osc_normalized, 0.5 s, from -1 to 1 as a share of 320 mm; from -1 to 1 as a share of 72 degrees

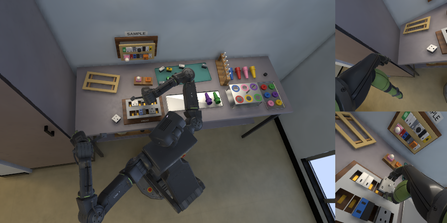R 419 -114 124, 1 -1 -100, 87 -49 1, 40, tips 15 19 124, 25 73 125, 7 74 125, -10 43 56, -22 42 51. L 303 360 305, 0 0 -100, -100 0 0, 96, tips 15 12 123, 21 -106 124, 4 -106 125, -13 -107 122, -28 -104 102. Base. Camera -131 301 1377, 26 -35 -90, -63 -77 11

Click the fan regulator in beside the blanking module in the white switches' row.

[-0.002, 0.015, -0.037, 0.000, 0.000, 0.000, 0.48, 0.000, 0.000, 0.000, 0.000, 0.000, 0.000, 0.000, 0.000, 0.000, 0.000, 0.000, 0.000, 0.000, 0.000, 0.000, 0.000, -0.004, 0.001, 0.000, 0.000, 0.000, -1.00, 0.000, 0.000, 0.000, 0.000, 0.000, 0.000, 0.000, 0.000, 0.000, 0.000, 0.000, 0.000, 0.000, 0.000, 0.000, 0.000, 0.000, 0.000]
